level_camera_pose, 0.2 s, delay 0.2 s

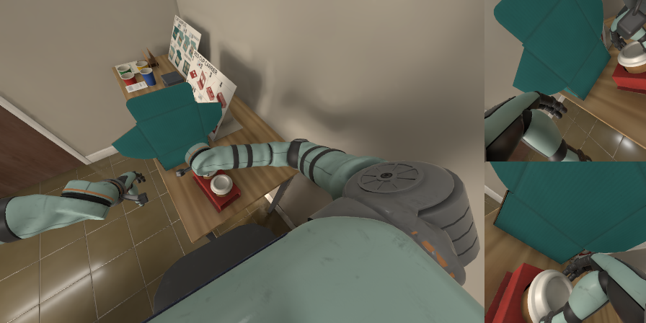R -132 546 349, 1 100 1, -19 -1 98, 65, tips 12 -1 105, 18 77 105, 3 77 104. L -306 479 205, 1 100 0, 32 0 -95, 70, tips 12 2 105, 18 -80 105, 3 -80 105. Base. Head -28 54. Camera 1456, 2 83 56, 100 -2 0
R467637337501600501481499598065t500500500i500500500m500500500 L423620301501600500532500405070t500500500i500500500m500500500 B500500500 E500500

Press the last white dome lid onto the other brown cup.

R472623340501600501479500598070t500499500i500503500m500504500 L424620301501600500532500405070i500499501 E501500
